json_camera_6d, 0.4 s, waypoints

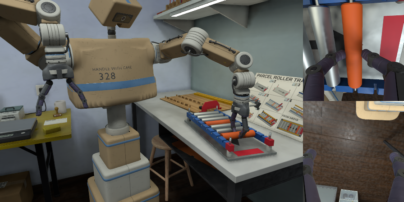R -298 23 695, 3 97 25, 87 -15 47, 126, tips 0 -74 146, 0 74 147. L 374 138 893, 6 93 36, 20 34 -92, 24, tips 0 21 146, 0 -20 147. Base. Camera 428, -3 -97 -24
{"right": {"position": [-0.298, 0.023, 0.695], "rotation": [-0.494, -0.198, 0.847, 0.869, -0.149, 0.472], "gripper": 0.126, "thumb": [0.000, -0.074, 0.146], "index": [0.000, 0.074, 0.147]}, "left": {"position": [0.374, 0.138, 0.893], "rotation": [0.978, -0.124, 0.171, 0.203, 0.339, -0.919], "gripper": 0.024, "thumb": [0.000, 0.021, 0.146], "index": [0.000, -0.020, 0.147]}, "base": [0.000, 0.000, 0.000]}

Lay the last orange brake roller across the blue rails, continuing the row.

{"right": {"position": [-0.298, 0.023, 0.695], "rotation": [-0.494, -0.198, 0.847, 0.869, -0.149, 0.472], "gripper": 0.126, "thumb": [0.000, -0.074, 0.146], "index": [0.000, 0.074, 0.147]}, "left": {"position": [0.373, 0.139, 0.893], "rotation": [0.977, -0.124, 0.171, 0.203, 0.338, -0.919], "gripper": 0.035, "thumb": [0.000, 0.027, 0.146], "index": [0.000, -0.025, 0.147]}, "base": [0.000, 0.000, 0.000]}
